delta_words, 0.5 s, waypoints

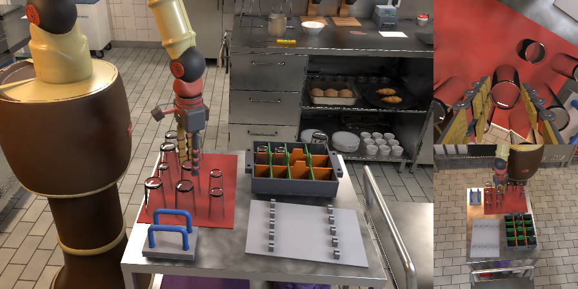R -66 591 826, 0 100 0, 43 0 -90, 45. Base. Camera 699, 0 54 84, 100 0 0

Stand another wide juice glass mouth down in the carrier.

R right 14 up 96 away 3 ccw 1 close 10
